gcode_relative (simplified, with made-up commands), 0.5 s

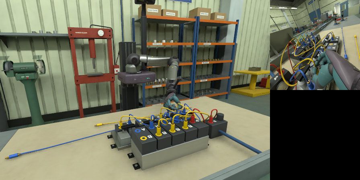R 603 49 900, 83 9 -55, 16 -98 9, 0, tips 19 37 104, 19 56 106, 7 43 72, -10 40 64, -21 39 58. Base. Camera 1193 -436 1212, -90 35 -25, 37 93 -3

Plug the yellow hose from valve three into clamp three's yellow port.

G91 G1 X0.0 Y2.4 Z-14.6
M100 (thumb) -0.1 -0.6 1.1
M100 (index) -0.2 0.7 1.8
M100 (middle) 0.1 0.1 -4.6
M100 (ring) 0.2 -0.1 -4.5
M100 (little) 0.1 1.0 -2.7
